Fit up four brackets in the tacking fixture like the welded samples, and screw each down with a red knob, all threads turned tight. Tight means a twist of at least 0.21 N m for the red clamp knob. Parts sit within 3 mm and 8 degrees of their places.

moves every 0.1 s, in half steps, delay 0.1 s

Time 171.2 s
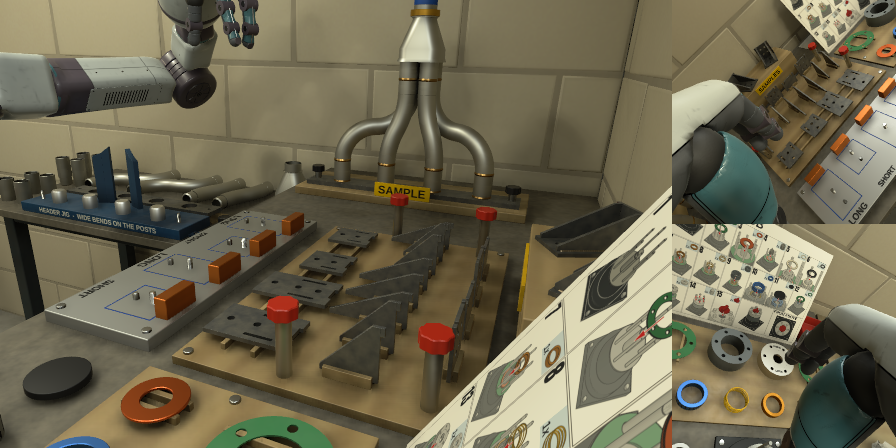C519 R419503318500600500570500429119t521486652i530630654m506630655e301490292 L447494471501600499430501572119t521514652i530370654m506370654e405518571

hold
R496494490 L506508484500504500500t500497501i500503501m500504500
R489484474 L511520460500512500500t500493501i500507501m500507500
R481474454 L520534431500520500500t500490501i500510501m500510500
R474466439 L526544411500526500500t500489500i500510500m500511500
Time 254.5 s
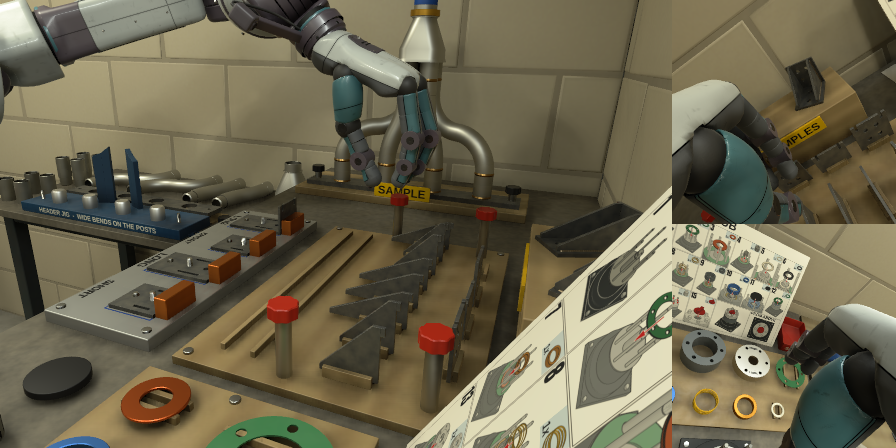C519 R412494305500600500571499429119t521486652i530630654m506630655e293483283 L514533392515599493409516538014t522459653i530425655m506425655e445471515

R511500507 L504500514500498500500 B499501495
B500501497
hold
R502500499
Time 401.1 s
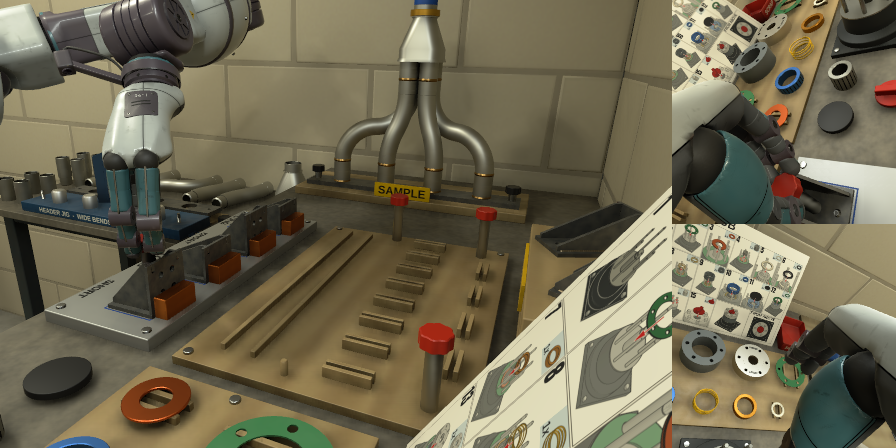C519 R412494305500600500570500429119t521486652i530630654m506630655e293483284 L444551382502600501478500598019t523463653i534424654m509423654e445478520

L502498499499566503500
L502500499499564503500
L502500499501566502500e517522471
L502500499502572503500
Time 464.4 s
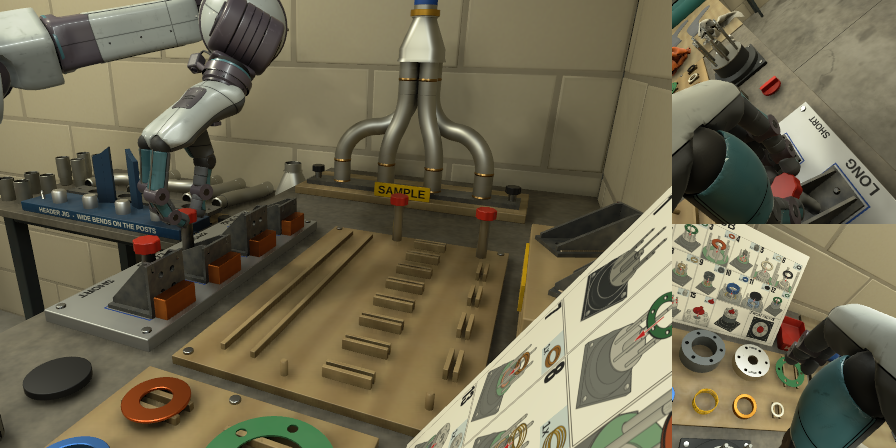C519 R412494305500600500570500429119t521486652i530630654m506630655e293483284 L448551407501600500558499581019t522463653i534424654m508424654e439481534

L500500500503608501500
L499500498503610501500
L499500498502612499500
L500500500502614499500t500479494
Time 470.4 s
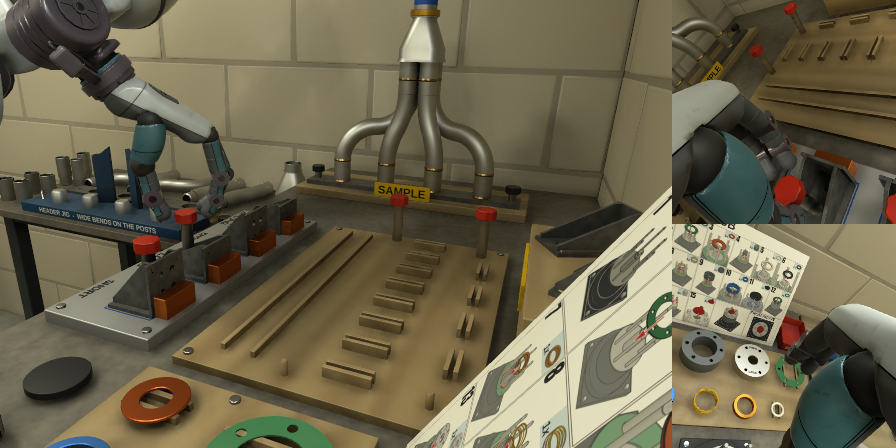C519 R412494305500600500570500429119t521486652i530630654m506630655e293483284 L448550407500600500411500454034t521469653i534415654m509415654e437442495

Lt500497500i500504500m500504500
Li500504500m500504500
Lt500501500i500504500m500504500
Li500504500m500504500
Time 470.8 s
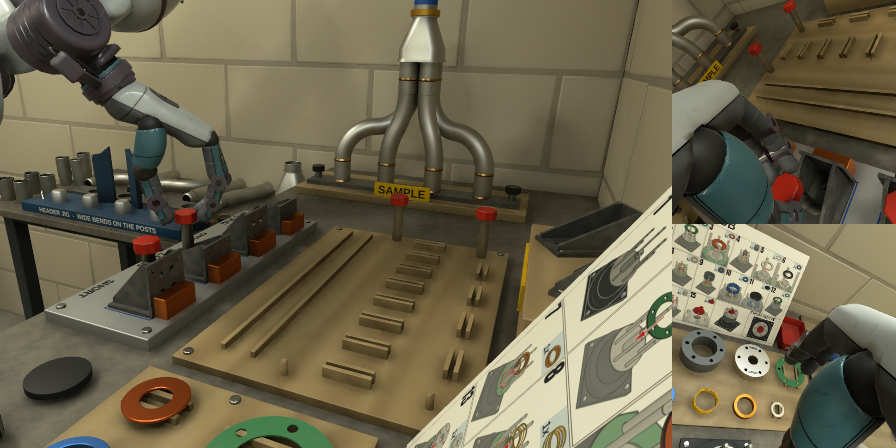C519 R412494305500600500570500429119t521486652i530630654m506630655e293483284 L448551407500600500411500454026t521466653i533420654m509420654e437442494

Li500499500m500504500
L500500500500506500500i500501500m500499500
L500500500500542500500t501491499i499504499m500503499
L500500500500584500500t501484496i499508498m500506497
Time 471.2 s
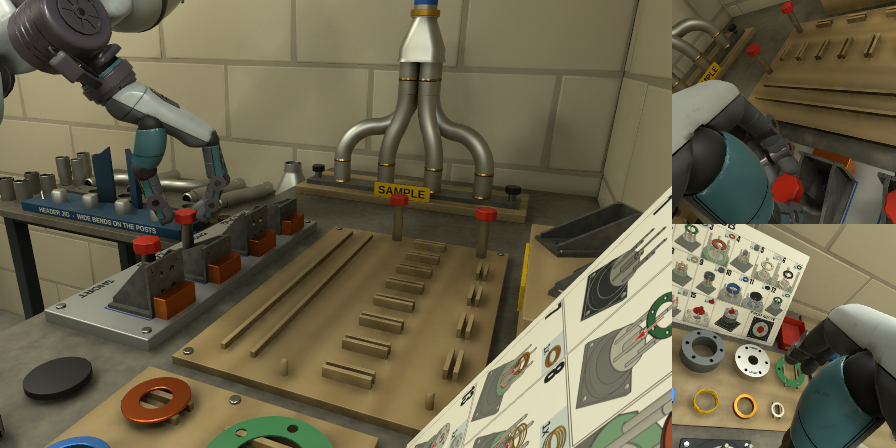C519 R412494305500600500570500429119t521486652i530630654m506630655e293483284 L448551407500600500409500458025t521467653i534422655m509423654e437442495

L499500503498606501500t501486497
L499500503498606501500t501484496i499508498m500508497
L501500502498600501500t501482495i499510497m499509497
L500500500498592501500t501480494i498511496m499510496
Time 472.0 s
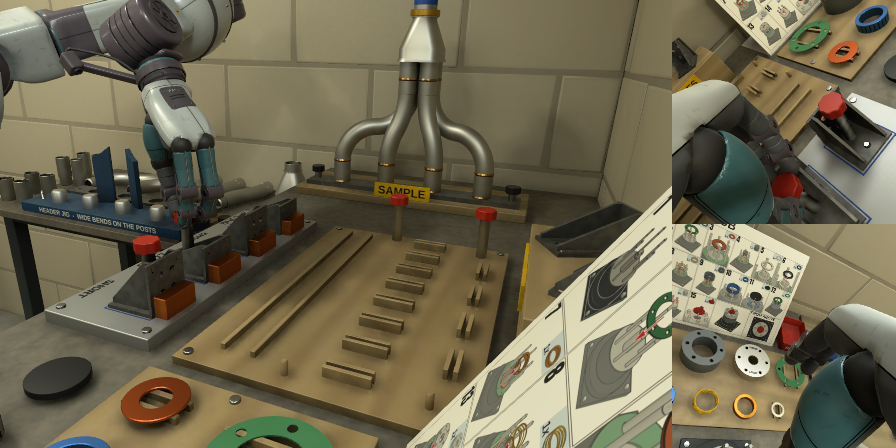C519 R412494305500600500570500429119t521486652i530630654m506630655e293483284 L448551408501600501435500576020t522463652i534423654m508424654e433473540

L500500500498572501500
L500500500499570503500
L500500500499568503500e507530500
L500500500501570502500
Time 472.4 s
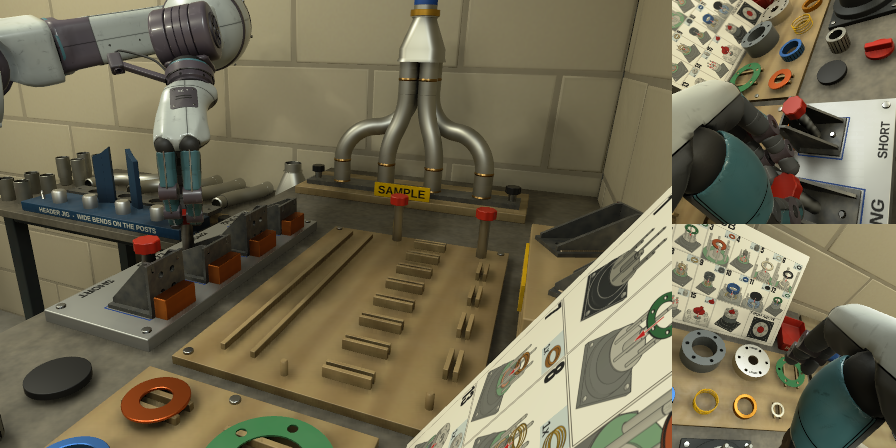C519 R412494305500600500570500429119t521486652i530630654m506630655e293483284 L448551408501600500485500599020t522463652i533423654m508424654e432485546

L501500502501570502500
L500500500501570502500
L500500500501574502500
L500500500500580500500
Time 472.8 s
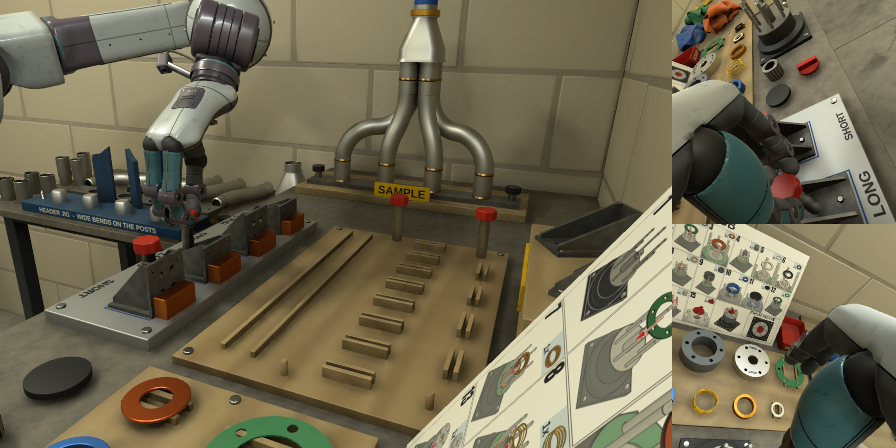C519 R412494305500600500570500429119t521486652i530630654m506630655e293483284 L448551408501600500527500596020t522464652i533423654m508424654e434484542

L500500500500584500500
L500500500501592502500
L500500500503602501500
L500500500503608501500t500480494
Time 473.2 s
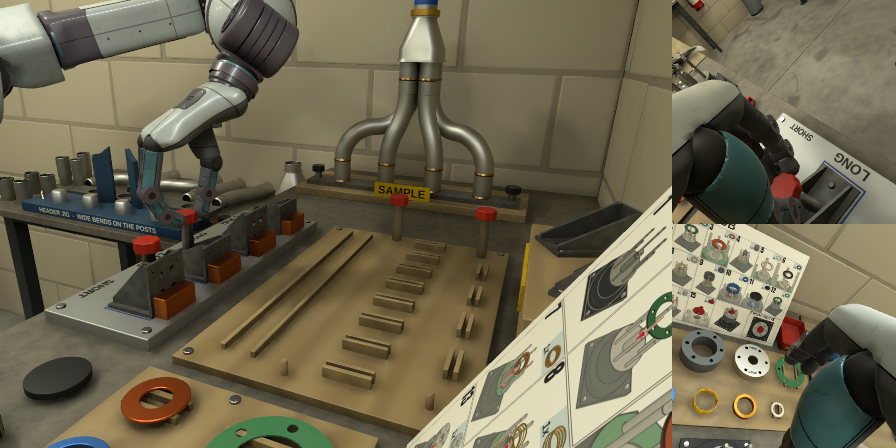C519 R412494305500600500570500429119t521486652i530630654m506630655e293483284 L449551408501600499578500562020t522463652i533423654m508424654e441477529

L500500500503610501500
L500500500502612499500
L500500500502612499500
L500500500502612499500
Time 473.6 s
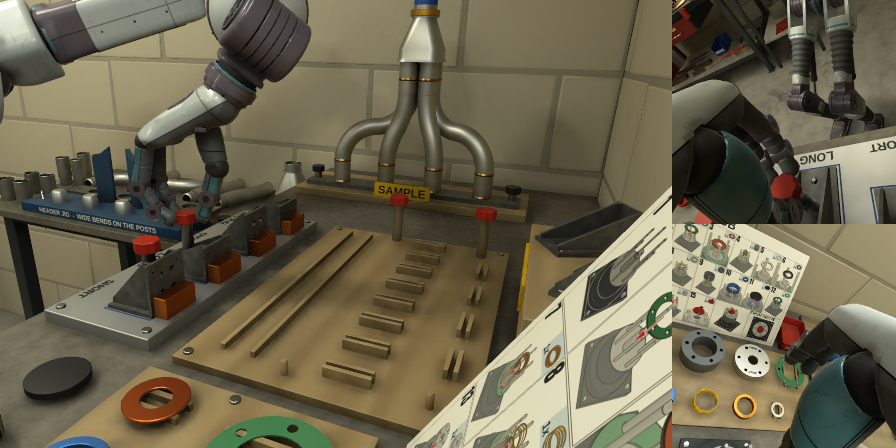C519 R412494305500600500570500429119t521486652i530630654m506630655e293483284 L448551407500600498599499489020t521464652i533423654m508424654e448470507

L500500500503612498500
L500498500502612496500
L498498501502606496500
L498498501502568496500
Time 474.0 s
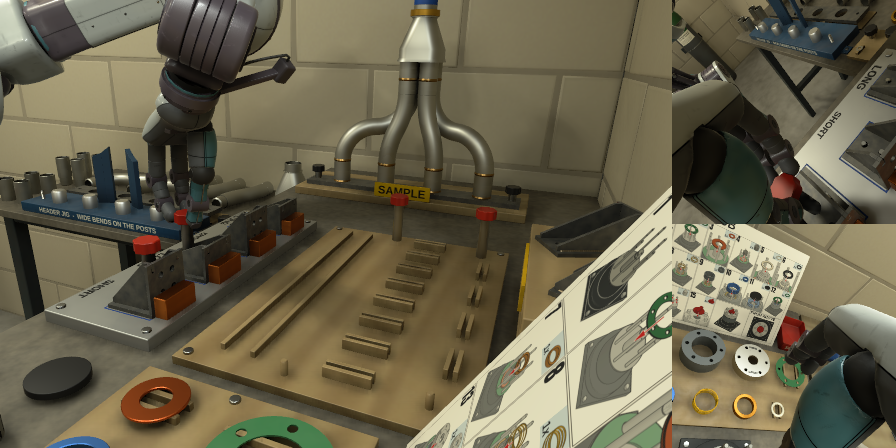C519 R412494305500600500570500429119t521486652i530630654m506630655e293483284 L448551407499600498563499422020t521464652i533423654m508424654e450466490

L498498501501528497500
hold
hold
L500496500t500484496i499508498m500507497
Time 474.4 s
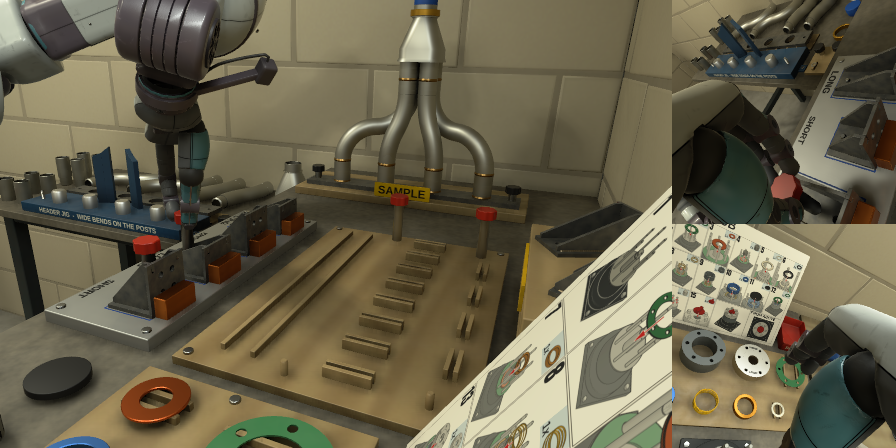C519 R413494305500600500570500429119t521486652i530630654m506630655e293483284 L448551407499600499545499411020t521464652i533423654m508424654e450464486

L500494500501496497500t500495499i500503499m500502499
L498488501501484497500t500501500i500499500m500499500
L498484501501466497500
L501486502499434498500m500499500
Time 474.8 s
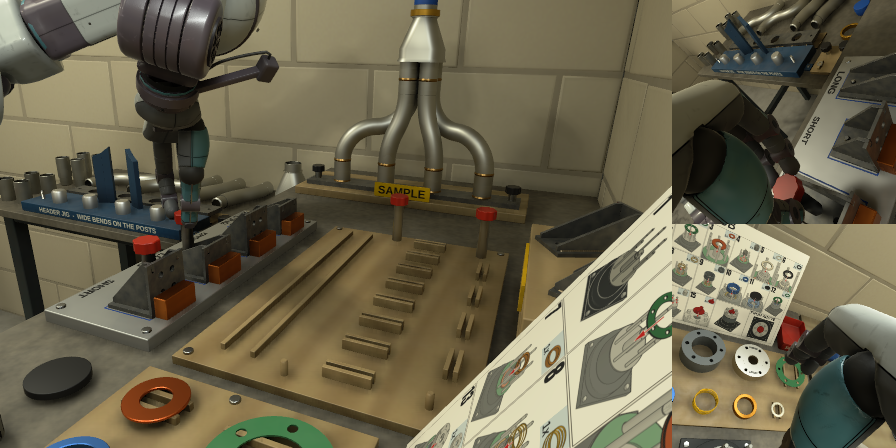C519 R412494305500600500570500429119t521486652i530630654m506630655e293483284 L448550407500600500551500414023t521466653i534422654m508423654e450464486

L501494502500408500500t500501500i500499500m500499500
L504500502500394500500t500503500i500497500m500497500
L504502502500392500500t500506500i500493500m500492500
L504502502497390499500e484520594
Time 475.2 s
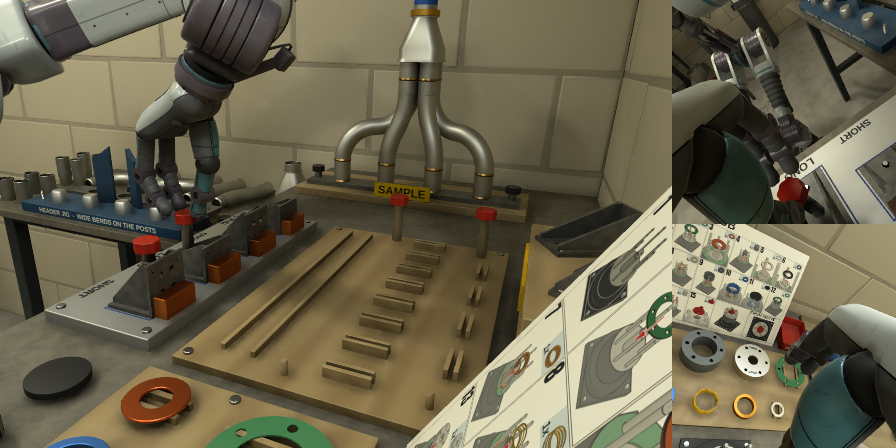C519 R412494305500600500570500429119t521486652i530630654m506630655e293483284 L448549407501600500592499461027t521467653i534420654m508421654e449465494

L501500502497390499500t500502500i500495500m500494500
L499498503497390499500
L499500503497390499500
L501500502497392499500
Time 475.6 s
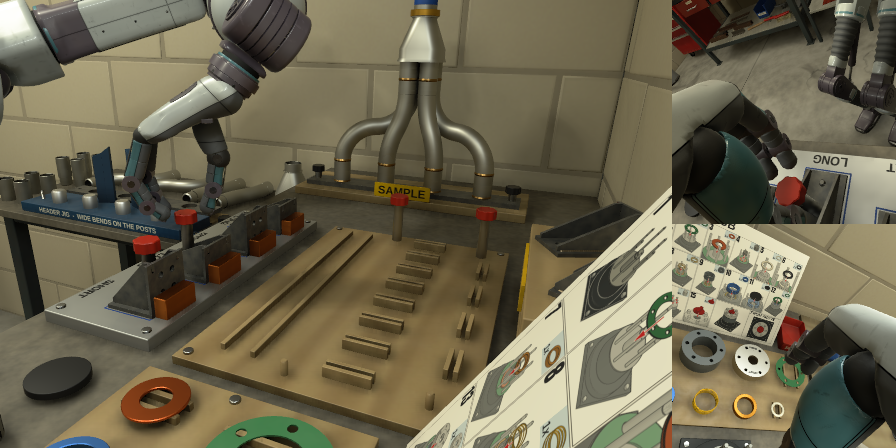C519 R412494305500600500570500429119t521486652i530630654m506630655e293483284 L448549407501600501593498536037t521471653i534414654m508413654e445470513

L500500500497396499500
L500500500497404499500
L497500499497412499500
L497500499496420498500
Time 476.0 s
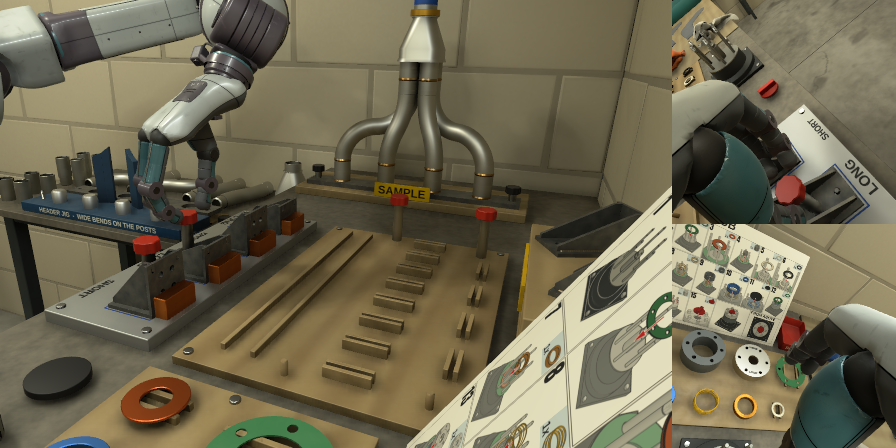C519 R412494305500600500570500429119t521486652i530630654m506630655e293483284 L449549408501600501548498588037t521470653i534413654m508413654e438478534

L499500498496424498500e471530553
L500500500496428498500
L500498500499430498500
L499500498499430498500
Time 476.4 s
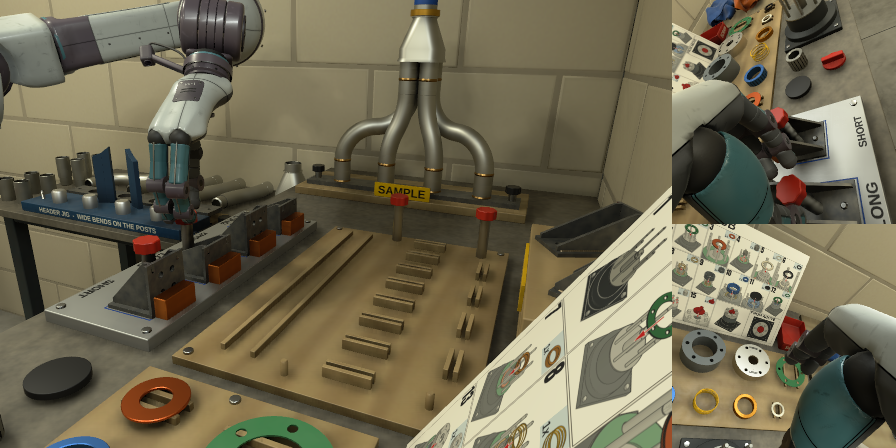C519 R412494305500600500570500429119t521486652i530630654m506630655e293483284 L449549408500600500497500600037t521470653i534413654m508413654e432483544

L499500498499430498500e493490504
L496500498498430497500e504516500
L499500498498426497500e515518486
L500500500501422497500e521482469
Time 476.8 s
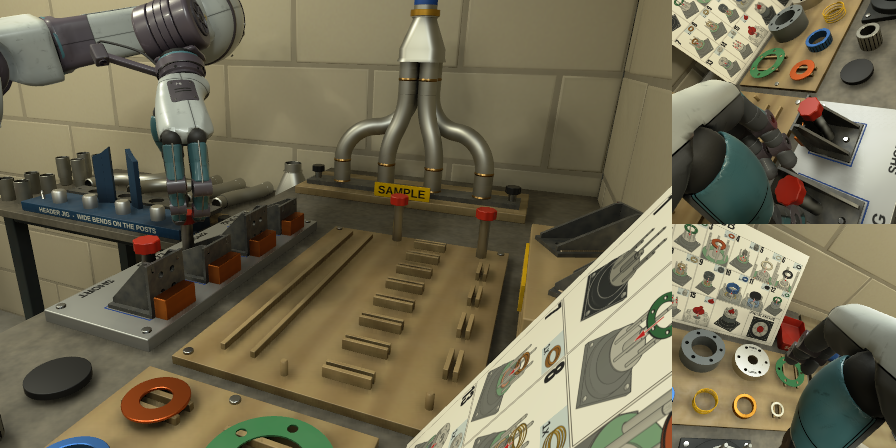C519 R412494305500600500570500429119t521486652i530630654m506630655e293483284 L448549408500600500450500587037t521470653i534413654m508413654e431483546

L500498500501420497500
L498498497501416497500
L498498497501414497500
L499500498501408497500
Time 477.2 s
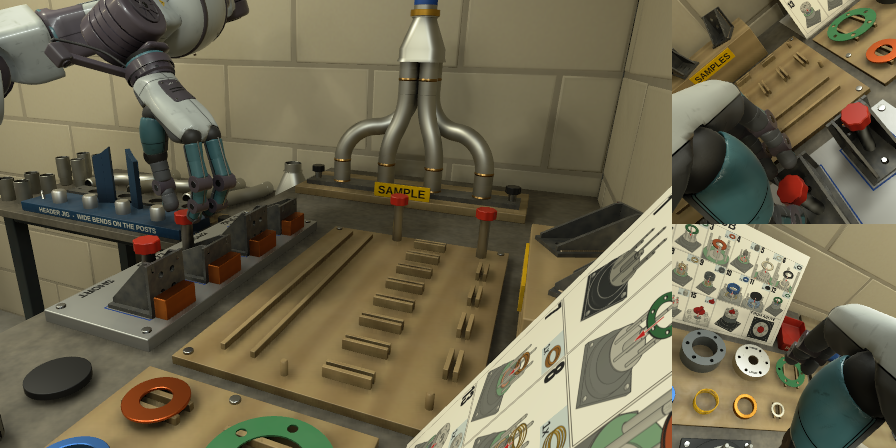C519 R412494305500600500570500429119t521486652i530630654m506630655e293483284 L448549408499600500411499545037t521470653i534413654m508413654e435472536

L501500497501402497500
L501500497502396499500
L501500497503396498500
L499498498503422498500
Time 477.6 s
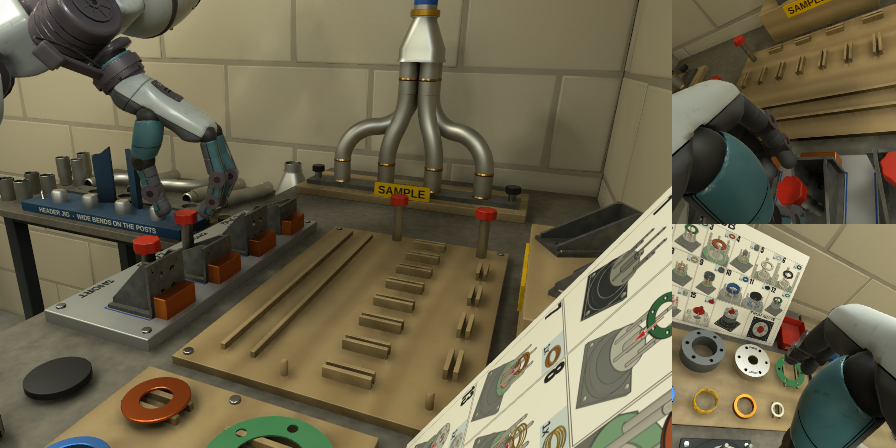C519 R412494305500600500570500429119t521486652i530630654m506630655e293483284 L448549408499600499403499478037t521470653i534413654m508413654e438451510

L499498498503462498500
hold
hold
hold
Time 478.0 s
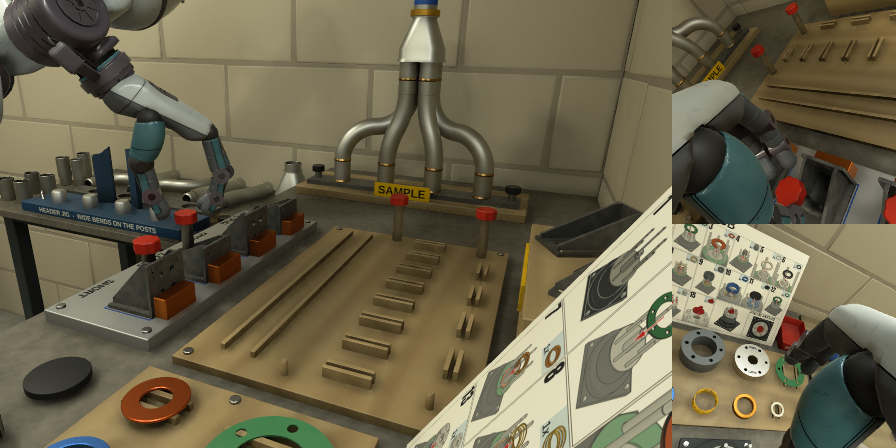C519 R412494305500600500570500429119t521486652i530630654m506630655e293483284 L448549407500600500412500453037t521470653i534413654m508413654e438444496

hold
hold
hold
L500500500
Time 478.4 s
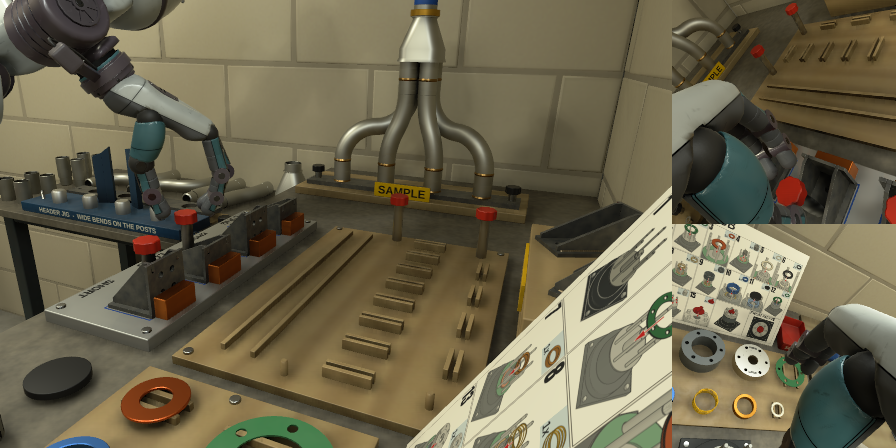C519 R412494305500600500570500429119t521486652i530630654m506630655e293483284 L448549407500600500411500454037t521470653i534413654m508413654e438444496

hold
hold
hold
L500510500t500499500i500501500m501501500
L500516500t500496500i500504500m501504500
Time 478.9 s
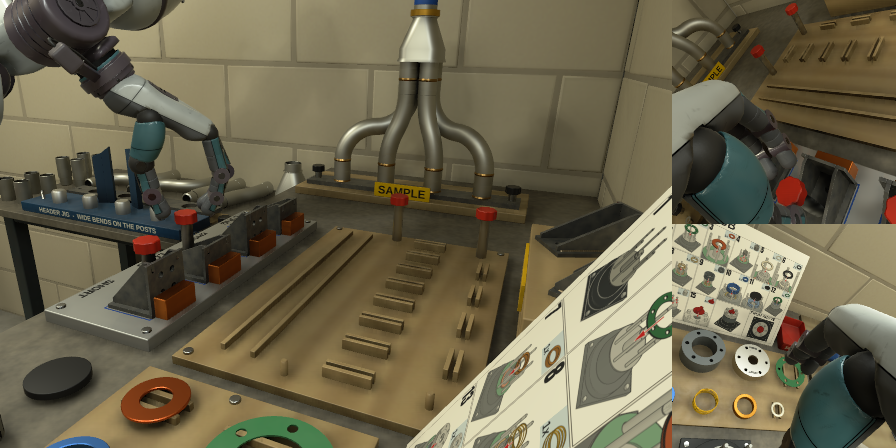C519 R412494305500600500570500429119t521486652i530630654m506630655e293483284 L448549407500600500411500454037t521470653i534413654m509413654e438444496

L500514500
Li500504500m500504500
Lt500497500i500504500m500504500
Li500504500m500504500
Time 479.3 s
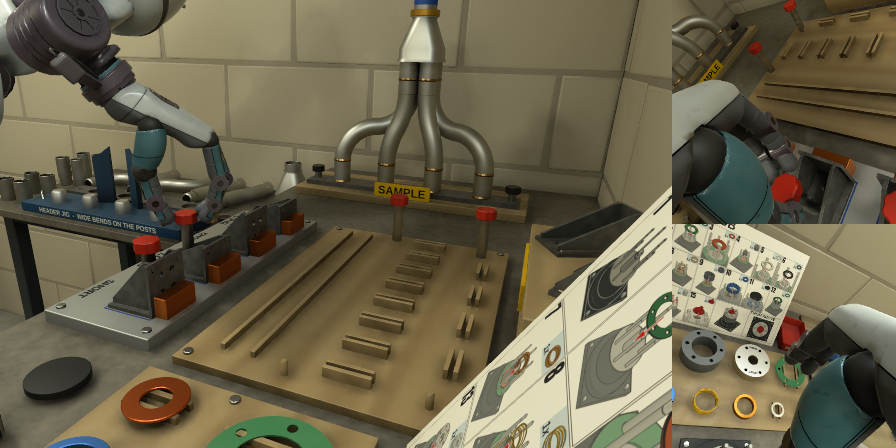C519 R412494305500600500570500429119t521486652i530630654m506630655e293483284 L448551407500600500411500454028t522467653i534418654m509418654e439445495

Lt500497500i500504500m500504500
Lt500502500i500504500m500504500
Lt500501500i500499500m500499500
L500502500500508500500t500492498i499503499m499503499
L499502498500544500500t501482496i499507498m499507497
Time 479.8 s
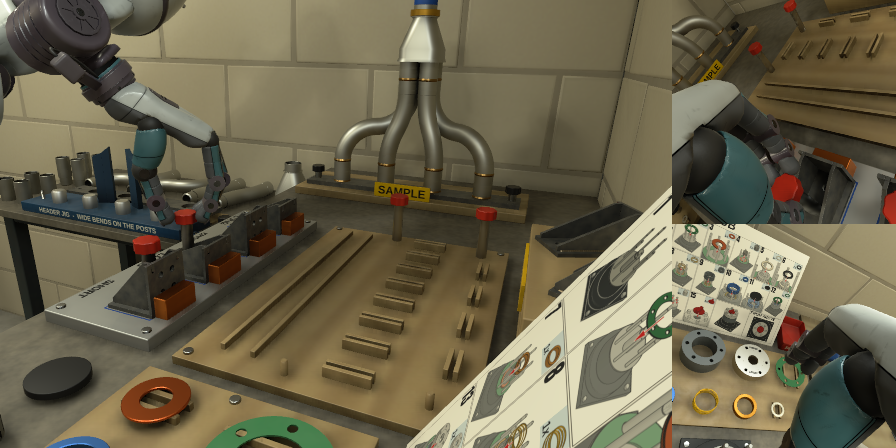C519 R412494305500600500570500429119t521486652i530630654m506630655e293483284 L448551407500600500411500454025t522467653i534421654m509421654e439445496

L500500500498584501500t502476493i498511497m499511496
L501498502498602501500
L502500503498604501500i498511497m500512496e491600651
L501500502498598501500m500511496
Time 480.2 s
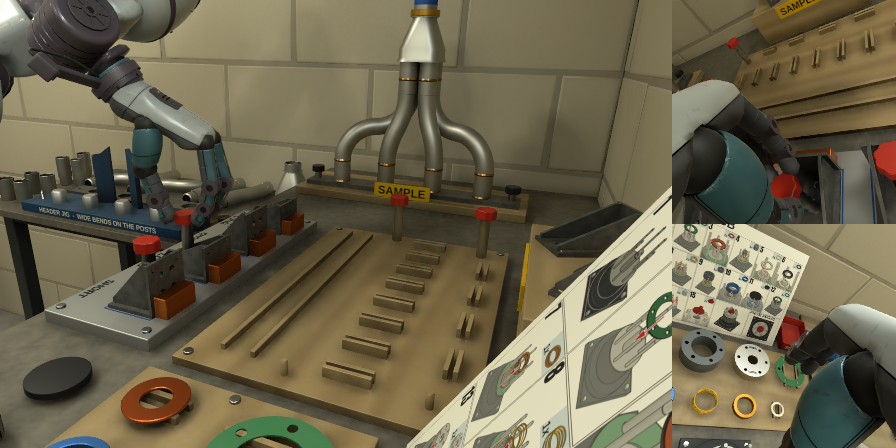C519 R412494305500600500570500429119t521486652i530630654m506630655e293483284 L448551407500600501400500499020t522463652i533423654m508422654e438452512

L500500500497590499500t501478493
L500500500497586499500
L500500500498580501500
L503500501498576501500
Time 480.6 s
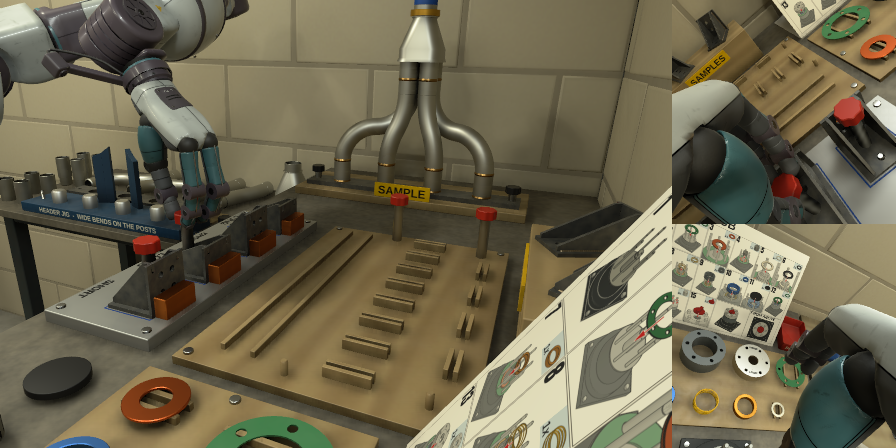C519 R412494305500600500570500429119t521486652i530630654m506630655e293483284 L448551407501600501420500560020t522463653i533423654m509423654e435474537

L502500499498574501500e487572543
L502500499499574503500
L502500499499572503500
L502500499499572503500
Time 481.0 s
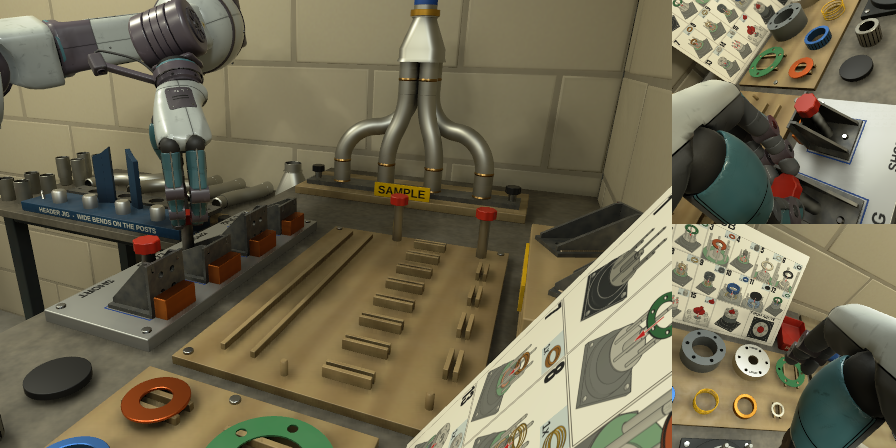C519 R412494305500600500570500429119t521486652i530630654m506630655e293483284 L448551407502600500462500592020t522463653i533423654m509423654e432488546

L502500499499572503500
L502500499501572502500
L502500499501572502500
L502500499501576502500t499478493
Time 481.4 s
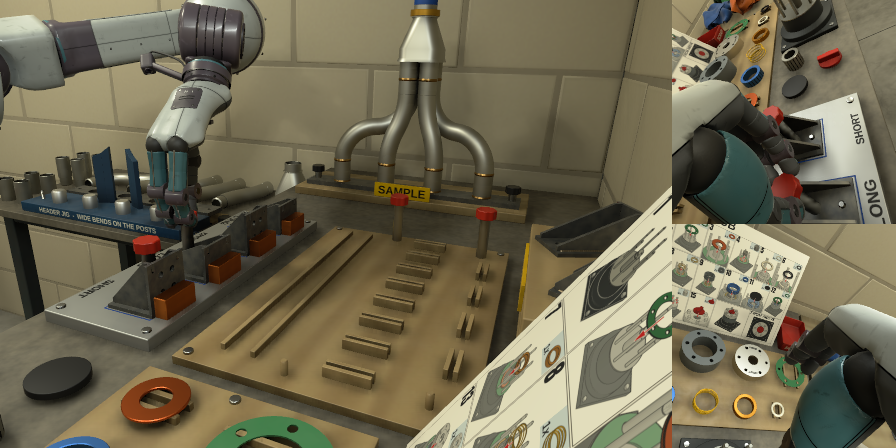C519 R412494305500600500570500429119t521486652i530630654m506630655e293483284 L448551408502600500512500599020t523463653i533423654m509423654e433487544

L502500499501580502500
L501500497501586502500
L501500497502594503500
L501500497504604502500
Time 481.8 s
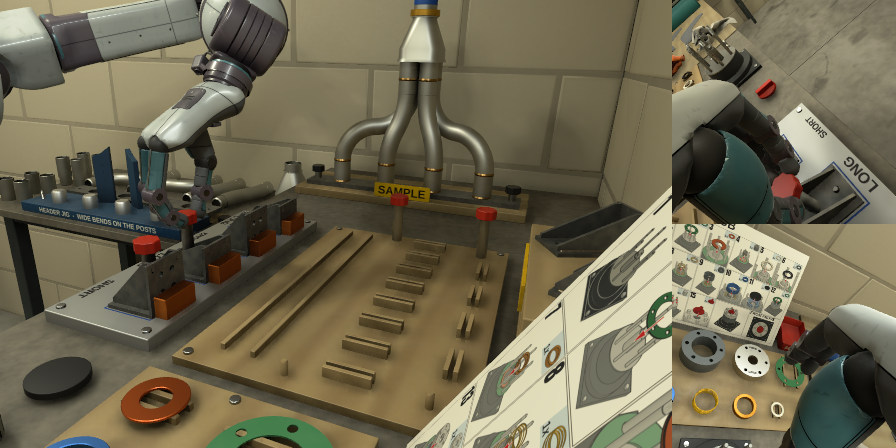C519 R412494305500600500570500429119t521486652i530630654m506630655e293483284 L448551408502600499562500578020t523463653i533423654m509423654e439479533

L501500497503610501500
L499500498503612501500
L497500499503614501500t493479493i499513496m500509496
L497500499504602500500
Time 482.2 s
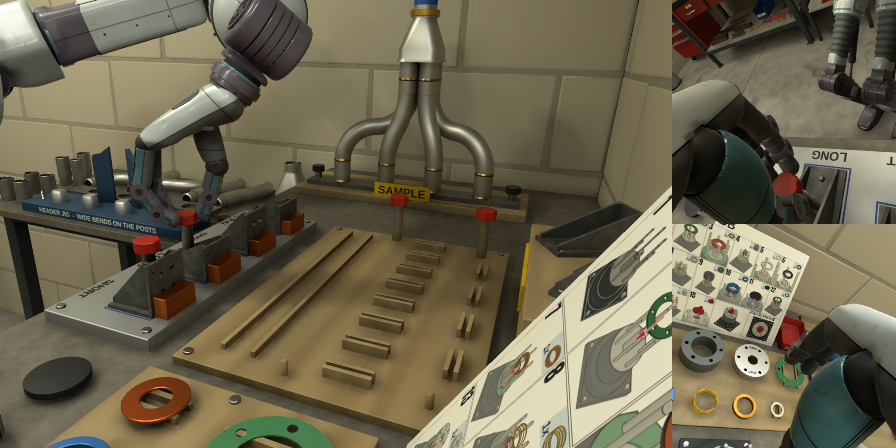C519 R412494304500600500570500429119t521486652i530630654m506630655e293483284 L449551407501600498599499516019t528462653i533422655m508424654e447471512

L497500499504562500500t490479493m500507497
L498498501504524500500
Lt486480493
hold
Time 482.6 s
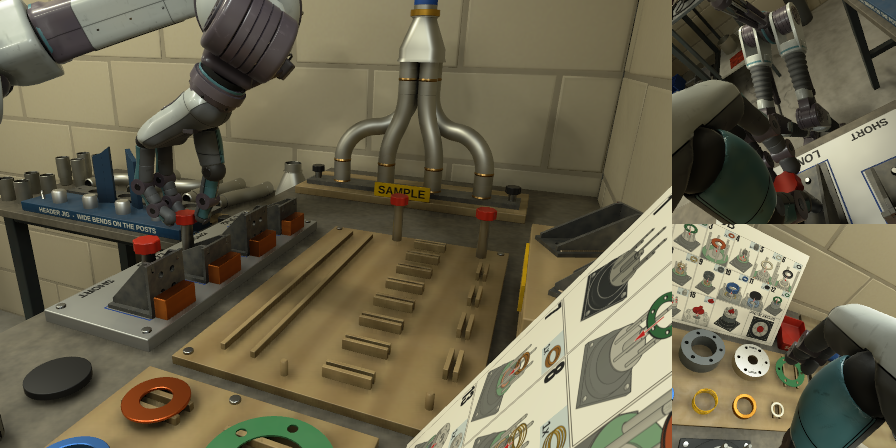C519 R412494304500600500570500429119t521486652i530630654m506630655e293483284 L449551407501600499595499470016t531461652i535422655m507426653e449468499

L498498501t494488496i498508497m501504498
L498496501t498497499i500502499m500501499
L498488501t500501500i500499500m500499500
L501472502500498500500
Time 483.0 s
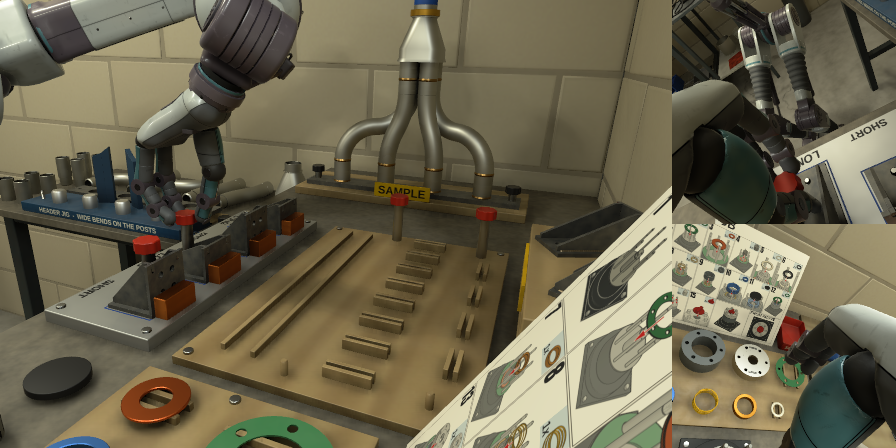C519 R412494305500600500570500429119t521486652i530630654m506630655e293483284 L448551407501600499595499470017t531461652i535422655m507426653e449468498

L510460505499488498500t499500500i500499500m500499500
L533470515499466498500t500501500i500499500
L552488524500446500500t497505500i500495500m500494500
L562500528499436503500t494509501i499492500m501490501
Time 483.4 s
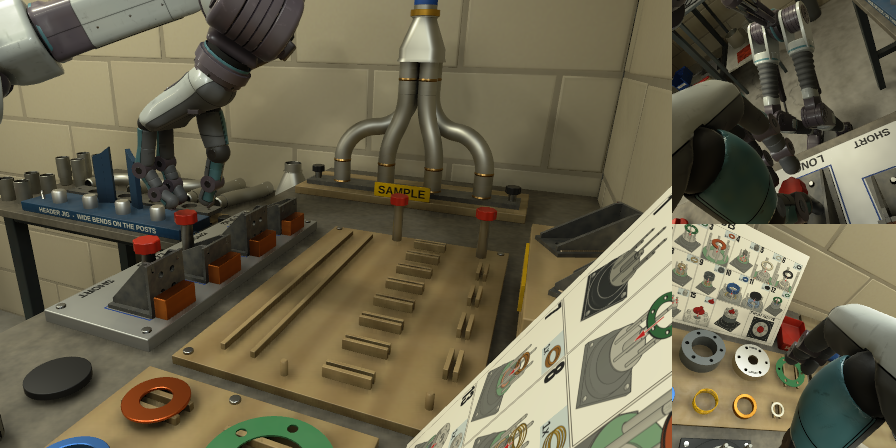C519 R412494305500600500570500429119t521486652i530630654m506630655e293483284 L451545408502600499598498480020t531463652i535421655m507424653e448467502

L562502528498434501500t493511501i499490500m501488501
L562500528500434500500t494507501m501492501
L560498529500434500500i500497500
L562498528499434498500t498501500m501498500
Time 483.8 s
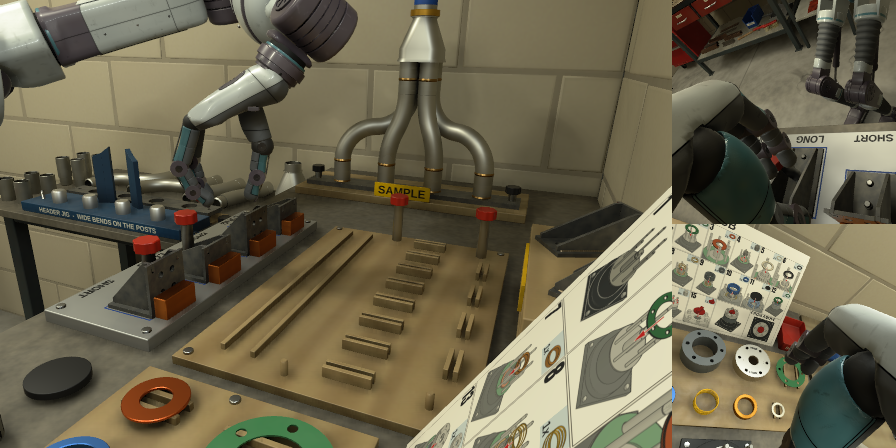C519 R413494305500600500570500429119t521486652i530630654m506630655e293483284 L464545414501600500597499526042t524473654i534410655m508412655e446473515

L562502528499434498500
L562500528499436498500
L562500528499436498500
L560500529499436498500
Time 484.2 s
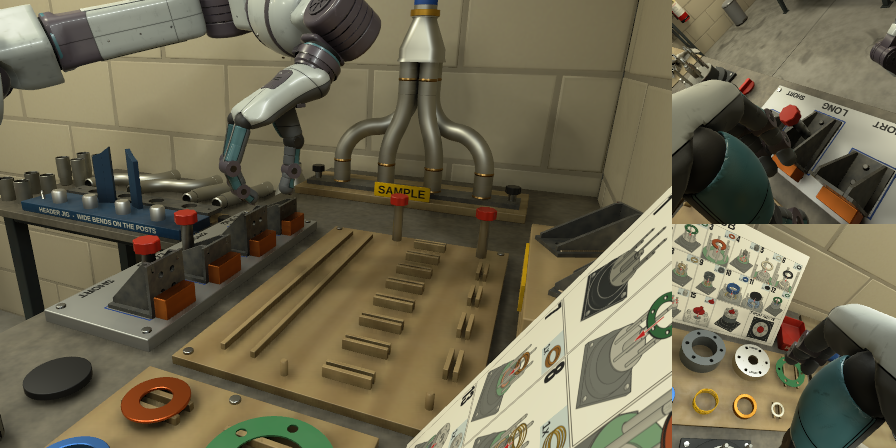C519 R412494305500600500570500429119t521486652i530630654m506630655e293483284 L476545420501600500575499566044t522474654i534410655m509410655e442480528

L560500529500434500500
L560500529499434498500
L562500528499434498500
L562500528499436498500
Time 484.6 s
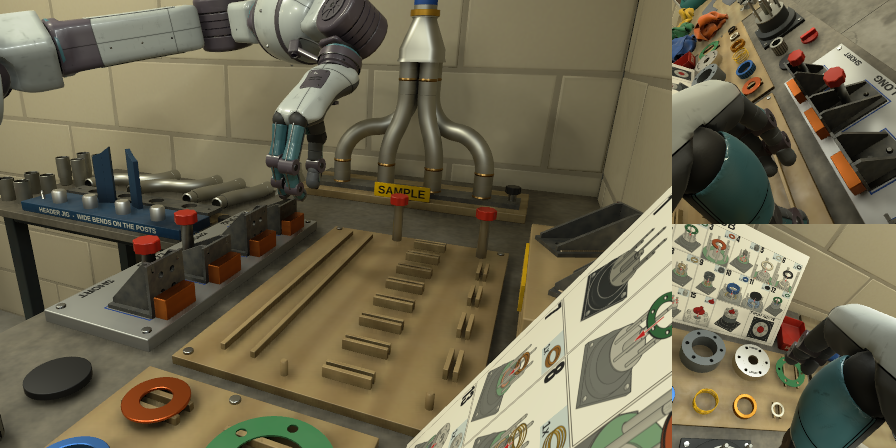C519 R412494305500600500570500429119t521486652i530630654m506630655e293483284 L489545426501600500537500593044t522474654i534410655m509410655e437487539

L561498526499436498500
L561500526501434497500
L561500526501434497500
L562500528501434497500
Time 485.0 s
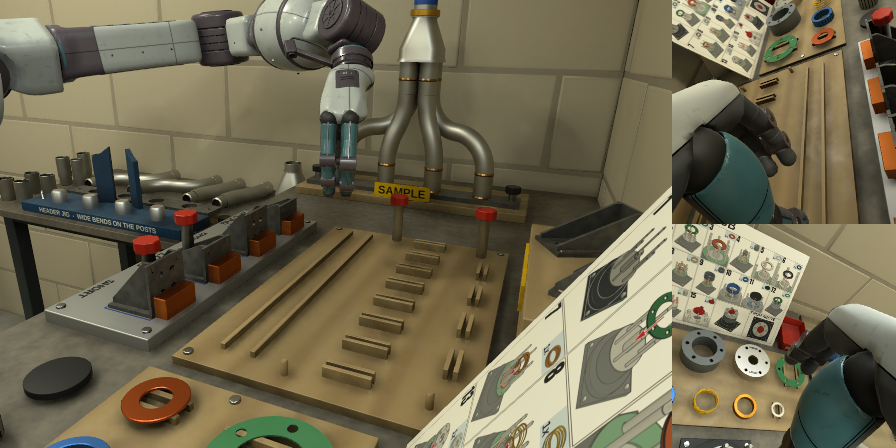C519 R412494305500600500570500429119t521486652i530630654m506630655e293483284 L501545431500600500491500600044t522474654i534410655m509410655e433495546

L562498528501434497500
L562498528501434497500
L562498528501436497500
L562500528501436497500
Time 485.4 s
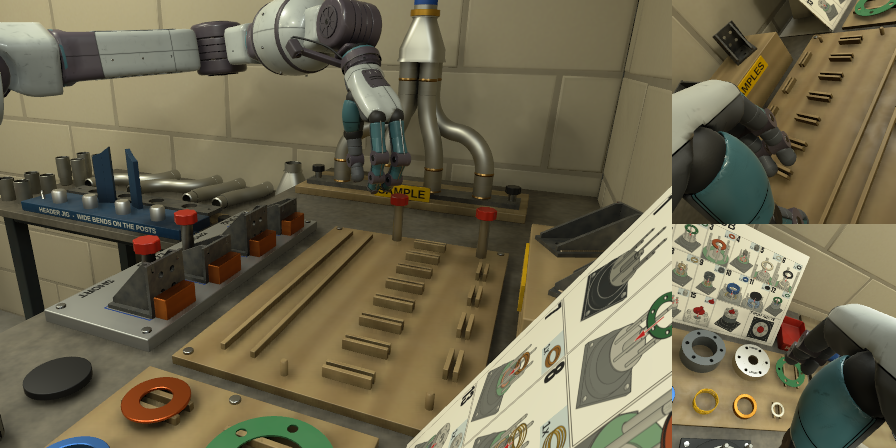C519 R412494305500600500570500429119t521486652i530630654m506630655e293483284 L514545437500600499447500585044t522474654i534410655m509410655e432500549

L555504525502440496500
L539520518503458498500
L522530510503476498500
L509522504
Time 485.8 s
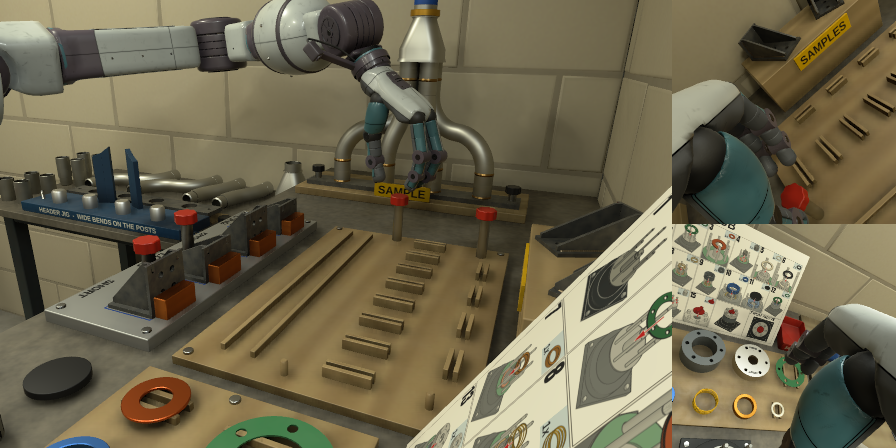C519 R412494305500600500570500429119t521486652i530630654m506630655e293483284 L525546442500600499419500558044t522474654i534410655m509410655e432497548

hold
hold
hold
hold
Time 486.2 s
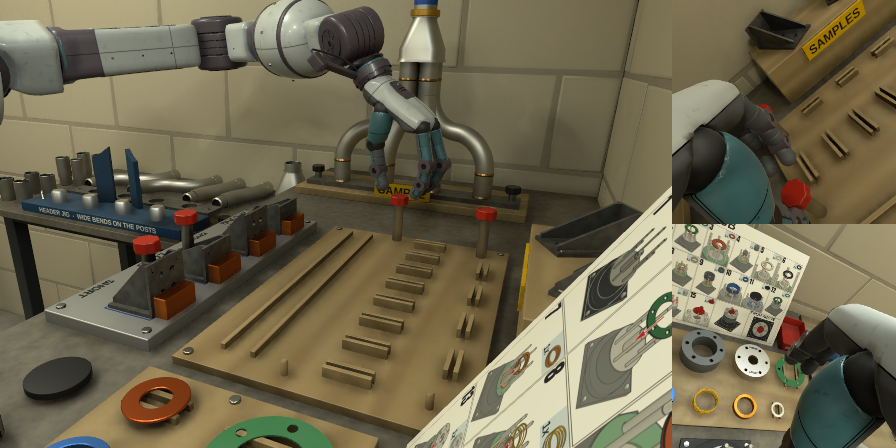C519 R412494305500600500570500429119t521486652i530630654m506630655e293483284 L526549443501600500416500555044t522474654i534410655m509410655e433497547

R499500498 L499500498
R496500498 L499500494 B500500502
R490500495500502500500 L499500487500502500500 B501500504
R485500490500504500500 L499500479 B501499507
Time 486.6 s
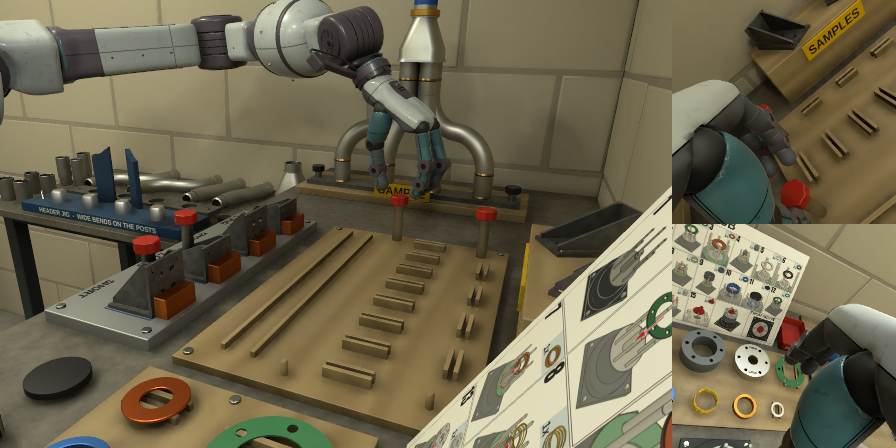C519 R412494305500600500571500429119t521486652i530630654m506630655e293483284 L526549443501600500416500554044t522474654i534410655m509410655e433497547

R479500485500504500500 L499500471500504500500 B502499509
R473502481500504500500 L496500463500506500500 B502498512
R467500480500506500500 L495498456500506500500 B502498515
R464500477500508500500 L497500451498506501500 B502498517
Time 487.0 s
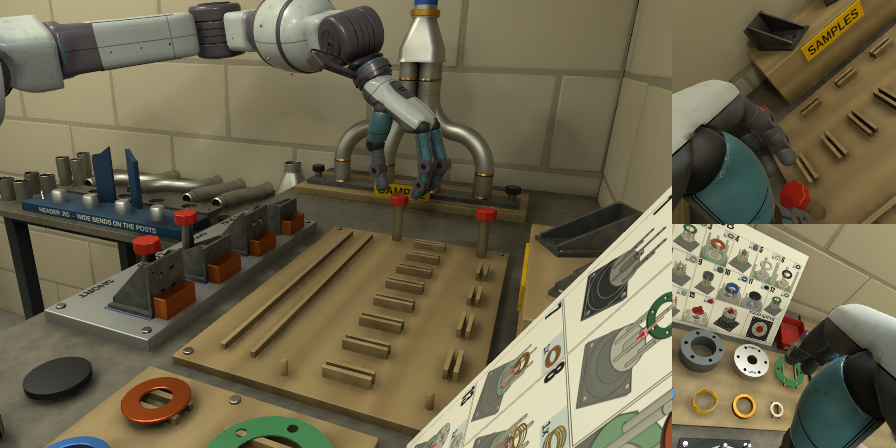C519 R412494304500600500570499429119t521486652i530630654m506630655e294484282 L526549442501600501416500555044t522474654i534410655m509410655e432490546

R459498475500508500500 L497500445497508499500 B503499519
R456500474500508500500e457498492 L494502439500508500500 B504498520
R456500471501508502500 L495500435500508500500 B504498522
R451500469501508502500 L493498429500510500500 B504497523
